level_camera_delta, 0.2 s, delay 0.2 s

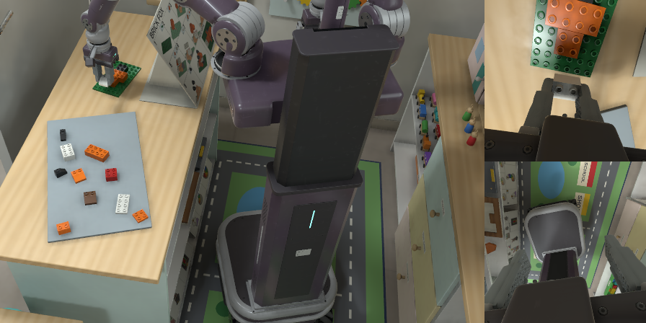R 298 1107 1479, 0 100 0, 98 0 18, 94. L -363 1217 1396, 0 100 -1, 95 -1 -32, 30. Base. Camera 2065, 5 75 66, 100 -6 0

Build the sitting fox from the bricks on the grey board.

R500500500500500500500 L498512517501504500490 B500500500
